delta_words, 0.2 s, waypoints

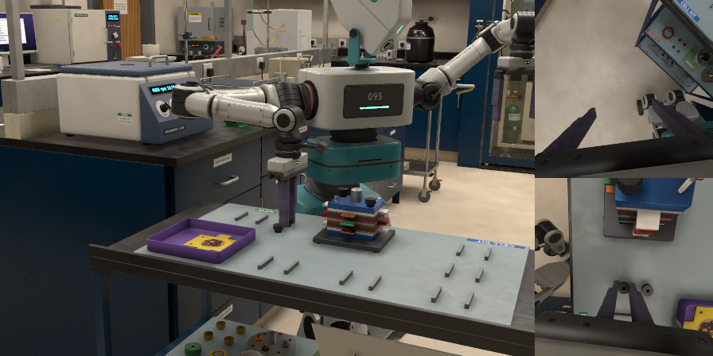R 54 495 1554, 0 100 0, -50 0 -87, 24. L 715 265 1842, 0 100 0, -92 0 -40, 128. Base. Camera 521, 0 24 97, 100 -1 0

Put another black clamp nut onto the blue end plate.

R up 5 close 10 B500500500
